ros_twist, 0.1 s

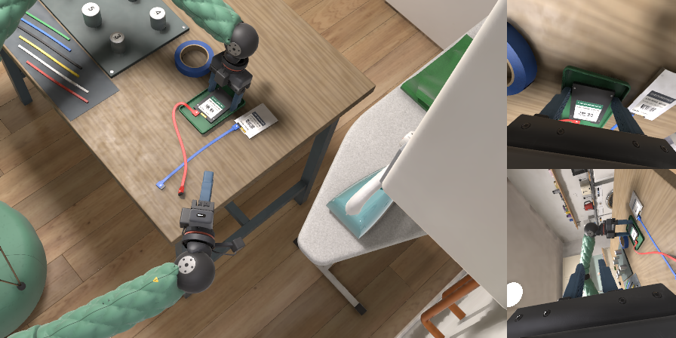R 655 540 225, -61 79 0, 0 0 -100, 26. L 432 817 18, 0 -26 -97, 100 -1 0, 75. Camera 1053 127 1438, -26 37 -89, 72 69 8

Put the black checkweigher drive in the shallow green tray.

right_twist: {linear: {x: 0.000, y: 0.000, z: 0.000}, angular: {x: 0.00, y: 0.00, z: 0.00}}
right_gripper: {position: 0.026}
left_twist: {linear: {x: 0.001, y: 0.002, z: 0.046}, angular: {x: 0.00, y: 0.00, z: 0.00}}
left_gripper: {position: 0.075}
